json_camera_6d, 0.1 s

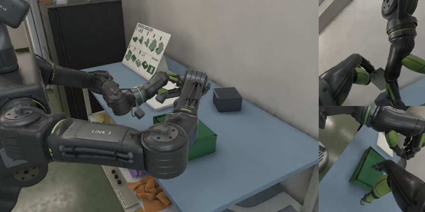R 88 69 959, 17 88 44, -30 -38 88, 96, tips 15 -12 123, 21 105 124, 4 106 125, -13 107 121, -28 104 102. L 76 -63 988, 85 15 51, -34 89 31, 0, tips 15 -43 123, 21 -54 125, 5 -55 125, -12 -52 121, -28 -52 109. Base. Camera 1437, -3 -88 -48
{"right": {"position": [0.088, 0.069, 0.959], "rotation": [-0.939, 0.282, -0.199, -0.298, -0.376, 0.877], "gripper": 0.096, "thumb": [0.015, -0.012, 0.123], "index": [0.021, 0.105, 0.124], "middle": [0.004, 0.106, 0.125], "ring": [-0.013, 0.107, 0.121], "little": [-0.028, 0.104, 0.102]}, "left": {"position": [0.076, -0.063, 0.988], "rotation": [0.408, 0.436, -0.803, -0.344, 0.887, 0.307], "gripper": 0.000, "thumb": [0.015, -0.043, 0.123], "index": [0.021, -0.054, 0.125], "middle": [0.005, -0.055, 0.125], "ring": [-0.012, -0.052, 0.121], "little": [-0.028, -0.052, 0.109]}, "base": [0.000, 0.000, 0.000]}

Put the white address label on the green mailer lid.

{"right": {"position": [0.091, 0.068, 0.966], "rotation": [-0.940, 0.276, -0.202, -0.298, -0.371, 0.879], "gripper": 0.096, "thumb": [0.015, -0.012, 0.123], "index": [0.021, 0.106, 0.124], "middle": [0.004, 0.106, 0.125], "ring": [-0.012, 0.107, 0.121], "little": [-0.028, 0.104, 0.102]}, "left": {"position": [0.080, -0.064, 0.996], "rotation": [0.409, 0.431, -0.804, -0.347, 0.889, 0.300], "gripper": 0.000, "thumb": [0.015, -0.050, 0.121], "index": [0.020, -0.049, 0.123], "middle": [0.005, -0.053, 0.124], "ring": [-0.012, -0.051, 0.120], "little": [-0.028, -0.052, 0.109]}, "base": [0.001, 0.000, -0.001]}
